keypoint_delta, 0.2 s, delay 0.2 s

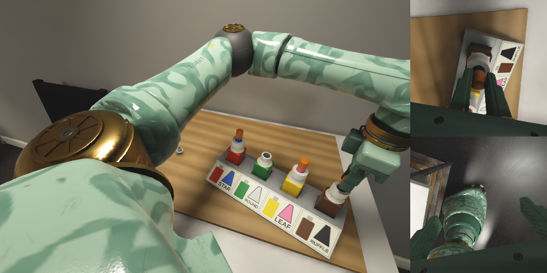R 403 229 -238, 0 100 1, 24 1 -97, 110. L 297 340 240, 0 100 0, -59 0 -81, 18. Base. Head 63 42. Camera 496, 0 67 74, 100 0 0

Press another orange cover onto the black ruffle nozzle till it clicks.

R500500500 L500504500510500515489500486
